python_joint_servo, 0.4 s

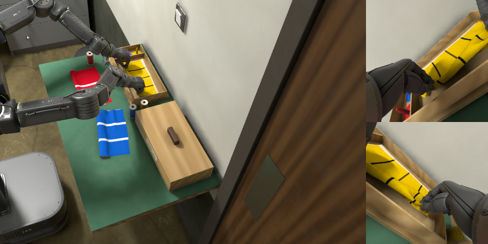R joints 96 14 -117 78 -134 52 -90, 669 -25 33, 21 0 -98, 98 1 21, 0, tips 15 35 106, 21 43 106, 7 42 106, -8 36 47, -18 35 43. L joints 101 31 -124 87 43 -44 89, 667 155 32, 21 0 -98, -98 -1 -21, 0, tips 13 -30 105, 20 -40 105, 6 -39 106, -8 -36 47, -18 -35 42. Torso joints 619. Base. Camera 229 -1163 1335, 33 53 -78, 91 -41 11
right.servo_j([1.675, 0.240, -2.045, 1.353, -2.335, 0.908, -1.574])
right.gripper.move(0.000)
right.move_thumb(0.015, 0.035, 0.106)
right.move_index(0.021, 0.043, 0.106)
right.move_middle(0.007, 0.042, 0.106)
right.move_ring(-0.008, 0.036, 0.047)
right.move_little(-0.018, 0.035, 0.043)
left.servo_j([1.756, 0.550, -2.156, 1.527, 0.749, -0.767, 1.547])
left.gripper.move(0.000)
left.move_thumb(0.013, -0.030, 0.105)
left.move_index(0.020, -0.040, 0.105)
left.move_middle(0.006, -0.039, 0.106)
left.move_ring(-0.008, -0.036, 0.047)
left.move_little(-0.018, -0.035, 0.042)
torso.move(0.619)
base.move(0.000, 0.000, 0.000)

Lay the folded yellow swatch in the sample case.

right.servo_j([1.739, 0.272, -2.022, 1.404, -2.239, 0.941, -1.635])
right.gripper.move(0.031)
right.move_thumb(0.012, 0.015, 0.104)
right.move_index(0.021, 0.062, 0.105)
right.move_middle(0.005, 0.062, 0.105)
right.move_ring(-0.008, 0.033, 0.054)
right.move_little(-0.017, 0.033, 0.048)
left.servo_j([1.838, 0.545, -2.177, 1.553, 0.875, -0.777, 1.478])
left.gripper.move(0.030)
left.move_thumb(0.013, -0.015, 0.104)
left.move_index(0.022, -0.063, 0.105)
left.move_middle(0.006, -0.061, 0.106)
left.move_ring(-0.008, -0.034, 0.053)
left.move_little(-0.018, -0.034, 0.048)
